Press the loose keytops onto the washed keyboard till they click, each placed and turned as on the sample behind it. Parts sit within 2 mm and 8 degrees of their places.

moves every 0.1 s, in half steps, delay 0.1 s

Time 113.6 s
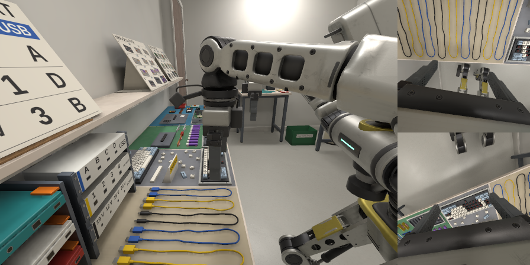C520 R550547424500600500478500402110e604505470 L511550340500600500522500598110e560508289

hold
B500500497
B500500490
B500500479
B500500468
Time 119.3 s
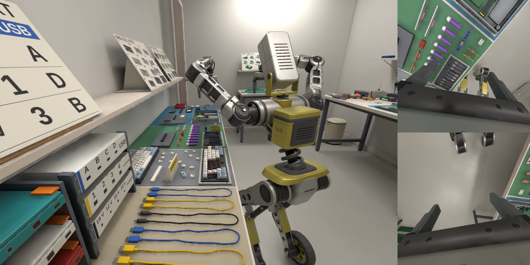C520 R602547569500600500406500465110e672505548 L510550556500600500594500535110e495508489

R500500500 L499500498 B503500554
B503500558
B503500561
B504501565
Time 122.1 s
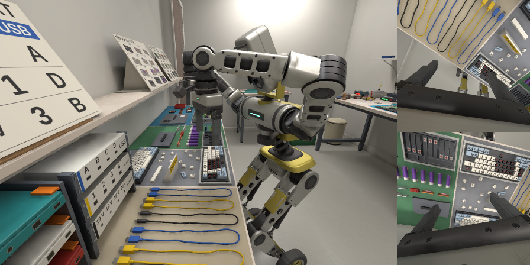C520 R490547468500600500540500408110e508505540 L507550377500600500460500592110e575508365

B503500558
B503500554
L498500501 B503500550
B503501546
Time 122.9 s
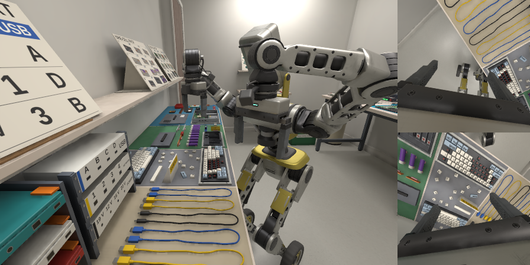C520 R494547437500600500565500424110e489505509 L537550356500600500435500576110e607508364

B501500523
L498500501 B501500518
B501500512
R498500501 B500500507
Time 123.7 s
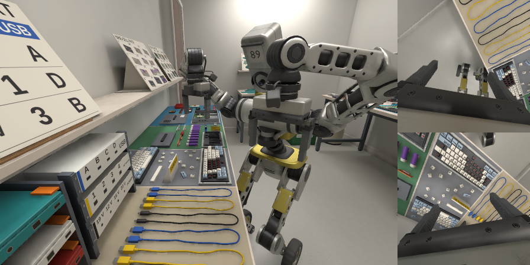C520 R496547431500600500571500429110e486505501 L545550352500600500429500571110e615508366

hold
R498506501500518503460 L520500493500496500500
R497512503499540506460 L544500484500492500500
R497514503498562510460 L569500474500488500500
R493518504496578514460e523476509 L588500468500484500500
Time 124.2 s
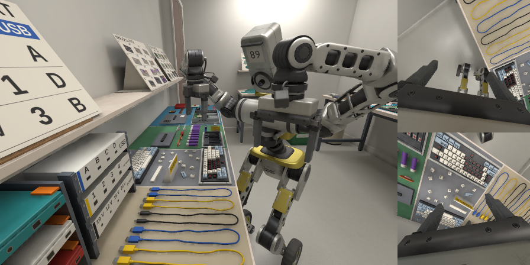C520 R495548431498600500559501420077e486504501 L550550350500600500427500569110e619509365

R491522505492590515460e516484510 L596500465500484500500
R494524505489596515488e501500507 L594500466500484500500
R491524505486596514500e499502506 L575500474502486499500
R493522504480596514500e499502506 L553500482502490499500
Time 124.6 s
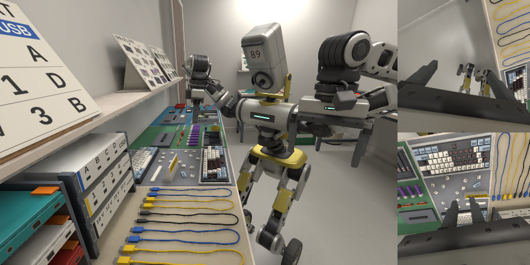C520 R494554432485599500488498401026e489502503 L572550342499600500419499558110e639516364

R494520505477596514500e495506507 L528500490
R494520505473594512500e497502505
R494520502471592512500e494504505
R497518503466592510500e497504505
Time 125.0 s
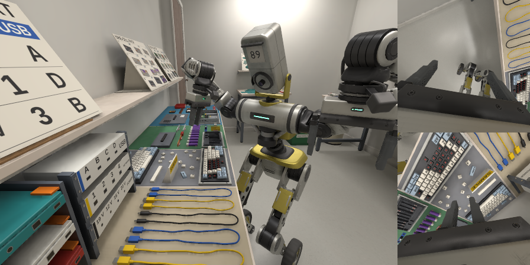C520 R492558433475597497433481428026e489502505 L577550340500600500417499556110e642517364

R497518503464590507500e495506507
R497516503461590506500e499502506
R498516501460588505500e495504504
R500514500457586502500e501500504
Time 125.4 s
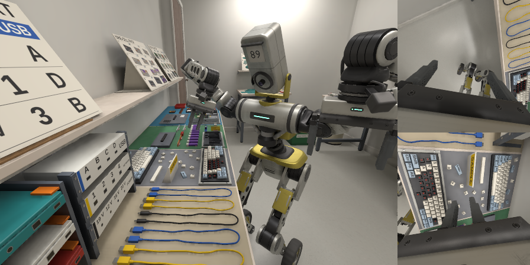C520 R491562433465593492407464494026e488503506 L577550340500600500417500556110e642517364

R500516500453584500500e494506505
R501514502452582498500e497506505
R503514500452576496500e502498506
R504512502455568496500e494506502
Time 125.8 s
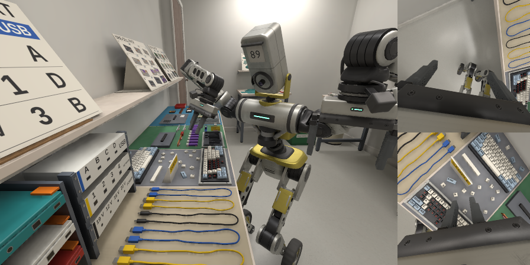C520 R492565433456588484430477568026e487504507 L577550340500600500417500556110e642517364

R504508502464554494500e490510501
R503506500474538493500e497504503
R502502499485520497500
hold
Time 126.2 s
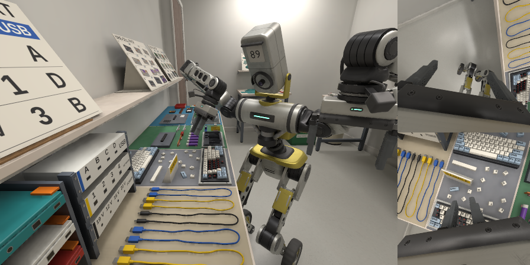C520 R492567433453586479457498590026e486505508 L577550340500600500417500556110e642517364

R500500500500502500500
hold
hold
R500502500
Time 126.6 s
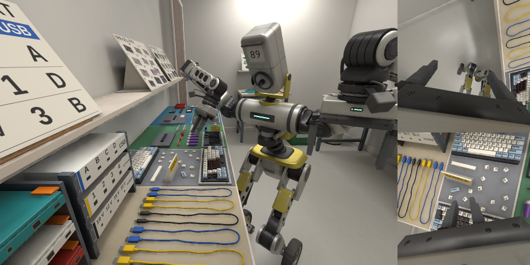C520 R492567433452585479460500592026e486504508 L577550340500600500417500556110e642517364

R500510500e500510500 L500508500e499512498
R500524500e498526501 L500524500e499528498
R500538500e498538501 L500540500e502540499
R500548500e499542498 L500550500e503546497
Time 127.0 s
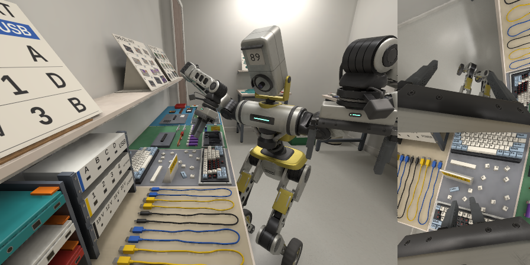C520 R492571433452585479460500592026e486507508 L577553340500600500417500556110e642520364

R500550500e497544497 L500550500e503546497
R500546500e499542498 L500546500e502542499
R500542500e500540500 L500540500e500540500
R500538500e501540502 L500536500e498538501
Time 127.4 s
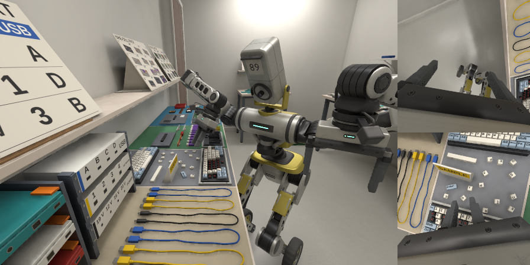C520 R492582433452585479460500592026e486517507 L577564340500600500417500556110e642530363

R500538500e501542502 L500538500e498540501
R500532500e501542504 L500534500e498538501
R500520500e501530504 L500522500e497528503
hold
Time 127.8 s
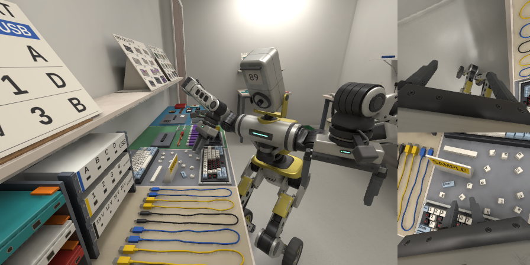C520 R492590433452585479460500592026e486526507 L577572340500600501417500556110e642539363

hold
L500500500
hold
hold
R476492496502518499500
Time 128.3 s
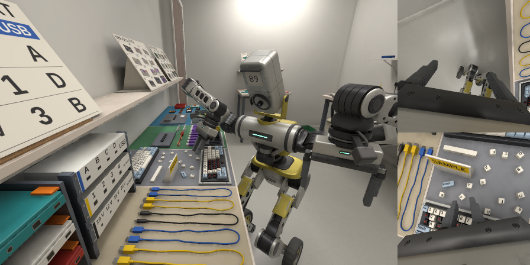C520 R492590433452585479460500592026e486527508 L577572340500600500417500556110e642540364

R450480493503538497500
R427478488502556496500
R413478486501568494500
R405486486499574493500
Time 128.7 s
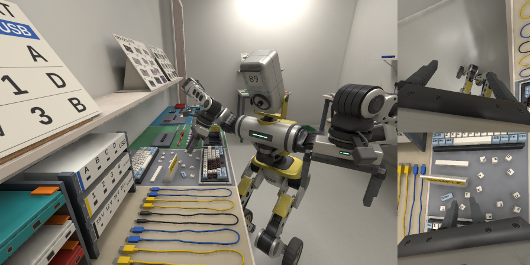C520 R480586431450587496492500600026e487526500 L577572340500600500417500556110e642540364

R402494485498578494500e502506436
R405502486499578496500
R412508485497572497500
R426516486497558497500
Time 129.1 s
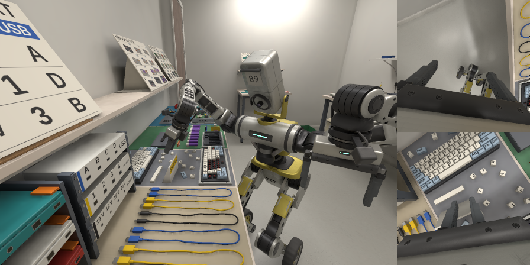C520 R461584429459589520543499590026e487528489 L577572340500600500417500556110e642540364

R444516489497544500500
R469508494498526501500
hold
hold
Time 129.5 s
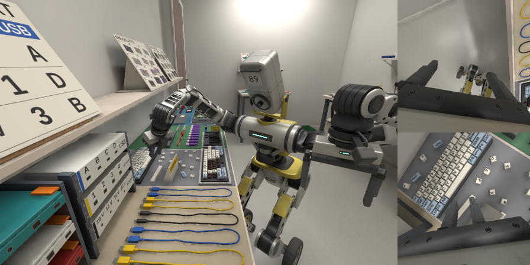C520 R449587426469590531571500570026e485534479 L577572340500600500417500556110e642540364

R500502500
hold
hold
R498510523497482497500
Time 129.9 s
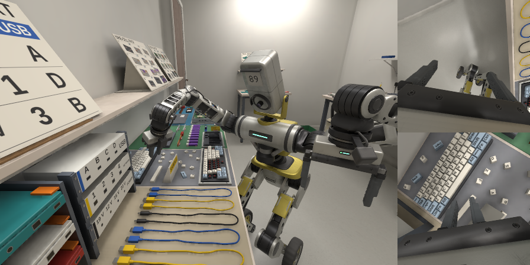C520 R449587426469590531571500570026e485534479 L577572340500600500417500556110e642540364

R497520547496462495500e467508585
R496526564495448494500
R495532569495438491500e464534626
R498534572497434490500e470552629
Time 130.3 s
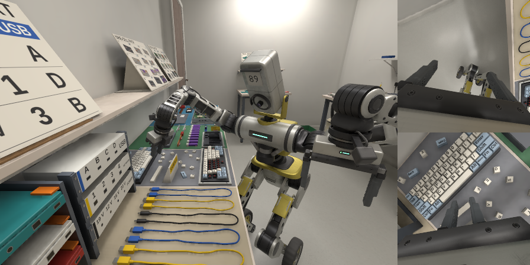C520 R448592437465592518546500589026e478538502 L577572340500600501417500556110e642540364

R498534572498436491500e482560622
R498530564499446493500e492558603
R500524550499456493500e494558578
R500518528501476494500e496540542
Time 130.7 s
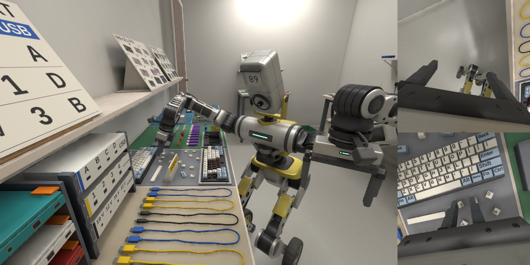C520 R448598451466594502507500600026e475548521 L577572340500600501417500556110e642540364

R501512510
R500506500
R500502500500500500500
hold
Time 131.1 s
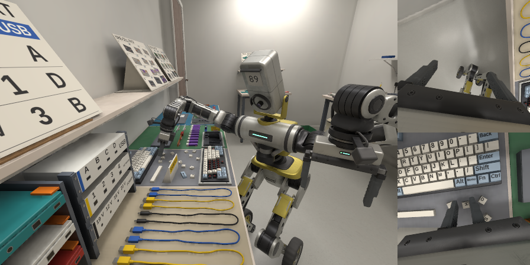C520 R448601454468595499496500600026e475553526 L577572340500600500417500556110e642540364

hold
R498512501
R500522503
R500522503
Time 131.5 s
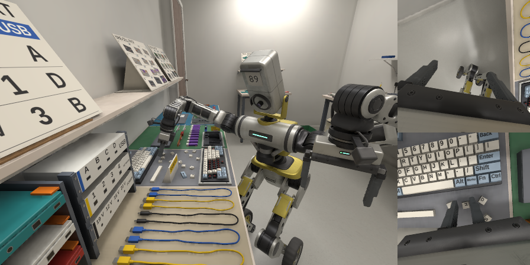C520 R448602454468595498496500600026e474554527 L577572340500600500417500556110e642540364

R500514500
hold
R500502500500500500489
hold
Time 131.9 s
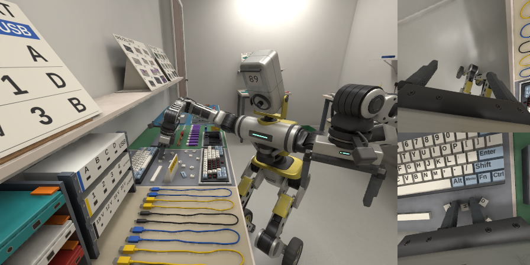C520 R448605455468595498496500600026e474555527 L577572340500600500417500556110e642540364

hold
hold
R500498500
R500488500
R502474499500498500500
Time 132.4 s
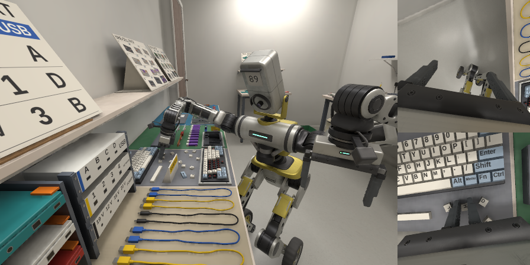C520 R448605455468595498496500600016e474555527 L577572340500600500417500556110e642540364

R515460496500488500500
R531452490500474500500
R551456483501460502500
R570464478500450500500
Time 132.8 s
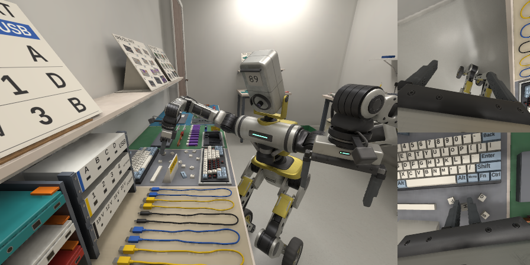C520 R453596453468595494482500598016e475552528 L577572340500600500417500556110e642540364

R588474474500442500500e508486506
R599482469500434500500e507484499
R608488464502428499500e504484492
R613494463500426497500e502484483
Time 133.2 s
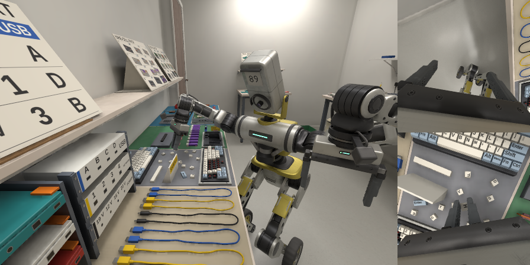C520 R473591447474594481439499579016e477549528 L577572340500600500417500556110e642540364

R616500464499426498500
R614506465499428498500
R604510468502434499500
R593512472502442499500
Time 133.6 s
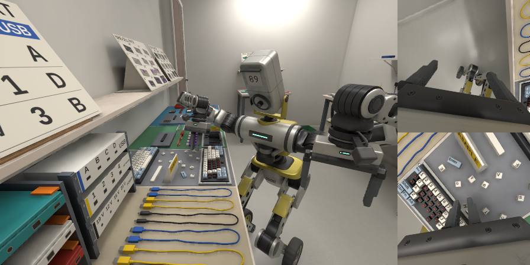C520 R495590440486595471409499541016e476546523 L577572340500600500417500556110e642540364

R576516476499454498500e498484463
R558518483499464498500e498488470
R532516489500480497500
R510512497
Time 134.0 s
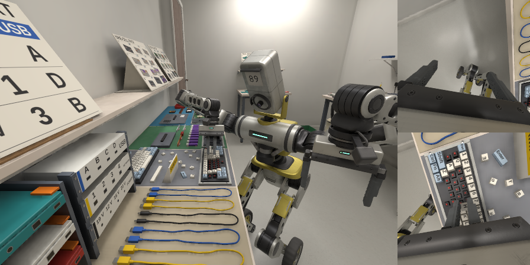C520 R512594435497595468400499506016e476543514 L577572340500600500417500556110e642540364

R500508500499500498500
hold
hold
hold
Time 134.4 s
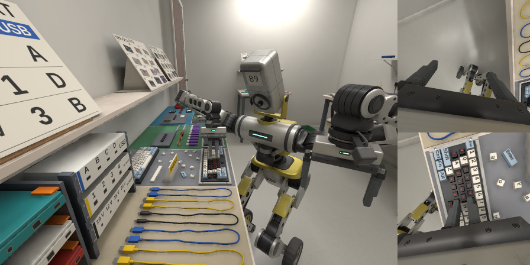C520 R513596435499595468400500503016e475543514 L577572340500600500417500556110e642540364

R500506497
R502514496
R500516497
R500512500
R500508500
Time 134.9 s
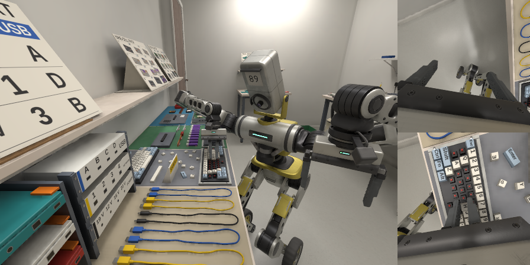C520 R513598434499595468400500503016e475544513 L577572340500600500417500556110e642540364

R500502500500502500506
R500500500
hold
hold
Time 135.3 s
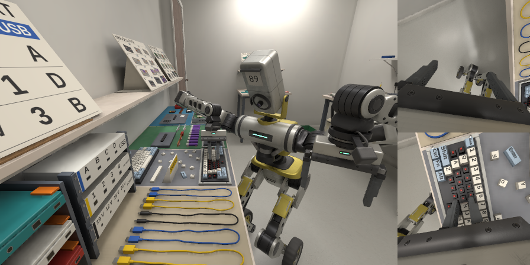C520 R513599434499595468400500504022e475544512 L577572340500600500417500556110e642540364

R500498500500500500503
R500492500
R500484500
hold
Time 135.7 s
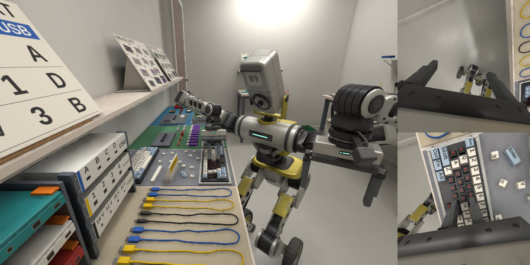C520 R513598434499595468400500504025e475544513 L577572340500600500417500556110e642540364

R500496500
hold
hold
R500500500500498500475
hold
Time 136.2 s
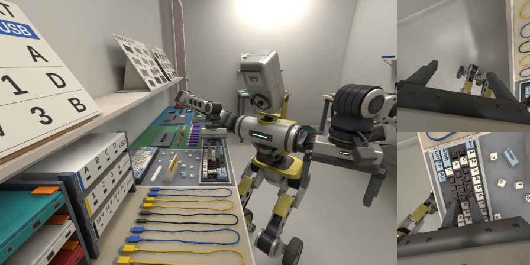C520 R513596434499595468400500504019e475543513 L577572340500600500417500556110e642540364

R500500500500500500500
hold
R500502500
R500510500
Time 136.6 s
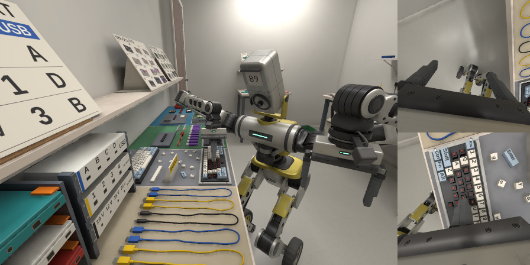C520 R513597434499595468400500503000e475543513 L577572340500600500417500556110e642540364

R500520500
R500524503
R501522504
R501522504
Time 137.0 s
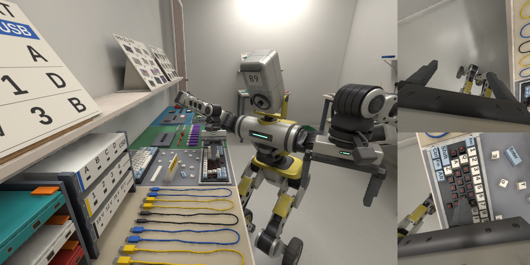C520 R513599434499594466400500503000e474545513 L577572341500600500417500556110e642540364

hold
R501520504
hold
R501516504
R501500504
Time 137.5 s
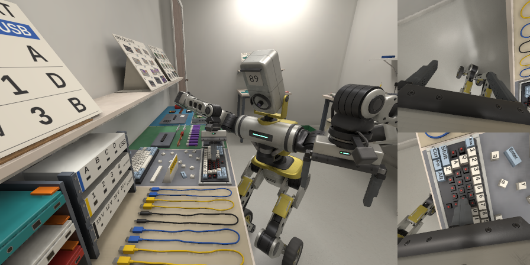C520 R513599434498594466400500503000e474545513 L577572341500600500417500556110e642540363

R501484504504502499526e508486501
R494472502502518499500
R488470505500534500500
R481476511500550500500
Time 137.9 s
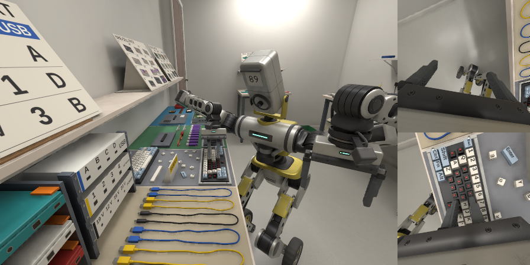C520 R513596435497595468400500509026e476543513 L577572340500600500417500556110e642540364

R471480519500564500500
R462486524500574500500e519474513
R456492529500580500500e520474512
R456500531501582502500
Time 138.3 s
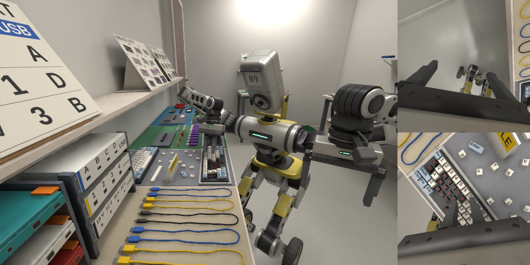C520 R507592438483595472415500553026e479538516 L577572340500600500417500556110e642540364

R456508534501582502500
R459520532500578500500
R465530529500570500500
R472536523500558500500e504496492
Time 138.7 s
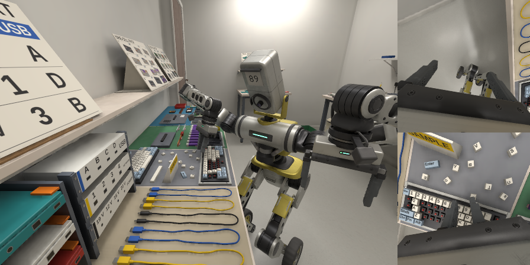C520 R497594445470595487461500592026e481535517 L577572340500600500417500556110e642540364

R483534517500544500500
R492524509500524500500
R497514503
hold
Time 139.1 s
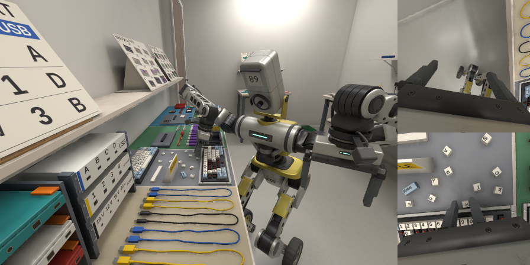C520 R493601449468595498494500600026e481535515 L577572340500600500417500556110e642540364

R500502500
hold
hold
R500510500500502500500
R498520501500504500500
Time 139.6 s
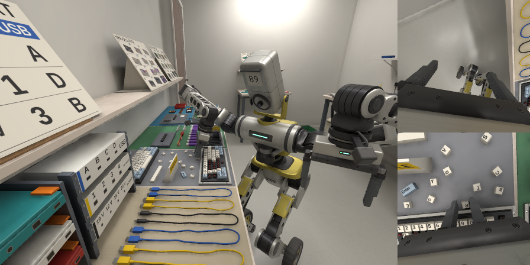C520 R493601449468595498494500600026e481535515 L577572340500600500417500556110e642540364

R498520501
R500514500
R502508499
R500502500500500500489
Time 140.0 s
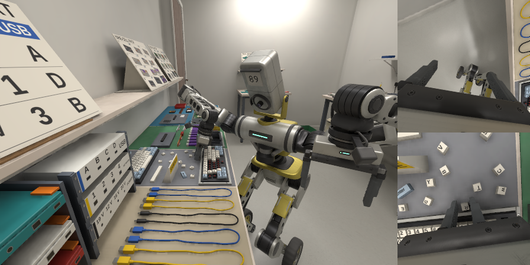C520 R492605450468595499496500600026e480536514 L577572340500600500417500556110e642540364

R500500500
hold
R500500500500500500497
hold
hold
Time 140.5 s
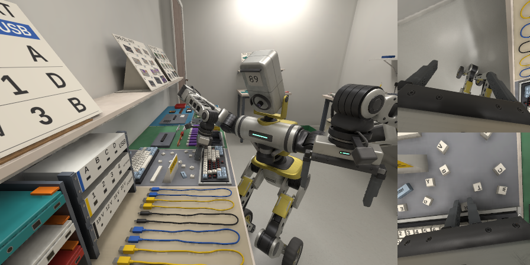C520 R492605450468595499496500600016e480536514 L577572340500600500417500556110e642540364

R500498500
R500488500
R502476499500498500500
R503472495500482500500
R504472492500462500500
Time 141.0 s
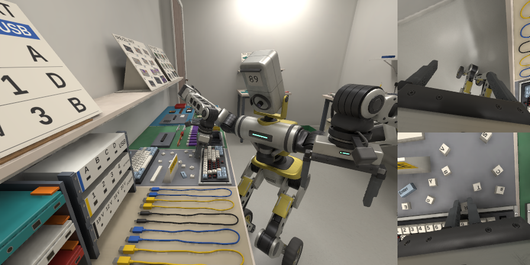C520 R493602449468595498493500600016e481536514 L577572340500600500417500556110e642540364

R507466489500444500500
R508462485500432500500e498514533
R512464480500420500500e497518531
R515470474500412500500e491524523
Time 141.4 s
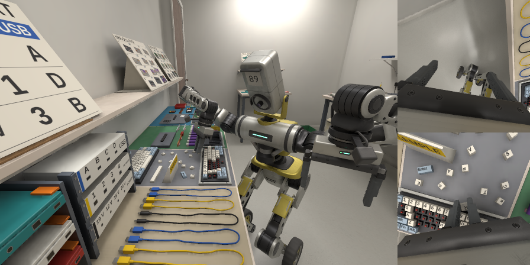C520 R494594446472595484450500587016e480538520 L577572340500600500417500556110e642540364

R520476471500408500500e487526513
R523482468500406500500e487524503
R524488467500404500500e485522494
R526492468500404500500e484520484
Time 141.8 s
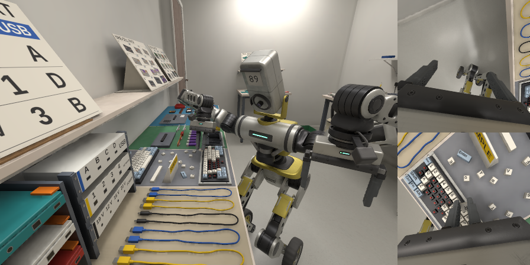C520 R499589440489595470406500533016e478543523 L577572340500600500417500556110e642540364

R526498468500404500500e484518474
R527502467500404500500e483514464
R526504468498404501500e484512456
R524508472498404501500e483514449
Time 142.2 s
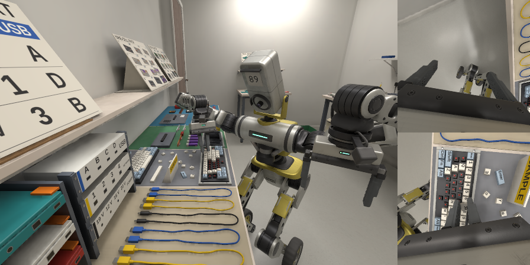C520 R505589433512595471408500462016e474547517 L577572340500600500417500556110e642540364

R522512476500406500500e484516443
R519514479500408500500e489514439
R514514483499414498500e493514441
R513512487499424498500e495514447
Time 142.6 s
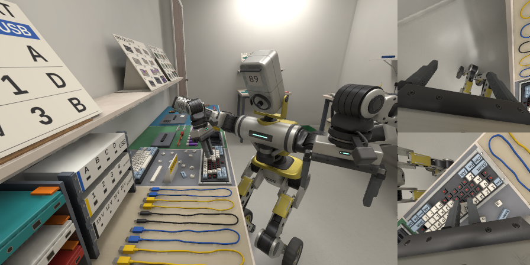C520 R510592427530595488462501408016e471551502 L577572340500600500417500556110e642540364

R508514494500438500500e497512456
R505514496498454501500
R500514497498474501500
R500512500
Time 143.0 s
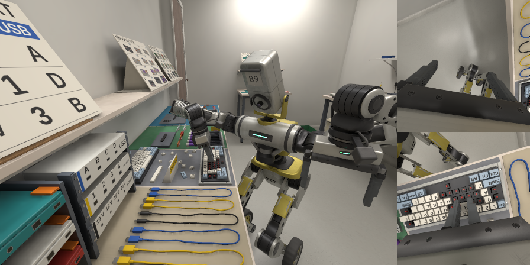C520 R511594426532595498495500400016e470553495 L577572340500600500417500556110e642540364

R500508500
hold
hold
hold
R500508503
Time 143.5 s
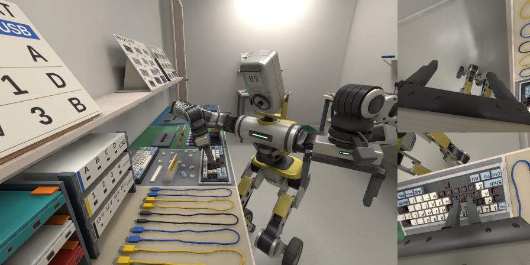C520 R511596426532595499497500400016e470554494 L577572340500600500417500556110e642540364

R500514503
R498516501
R500512500
hold
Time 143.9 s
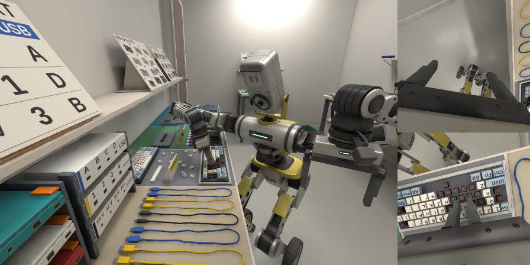C520 R511599426532595499497500400016e470555495 L577572340500600500417500556110e642540364

R500502500500500500506
hold
R500498500500500500503
R500490500
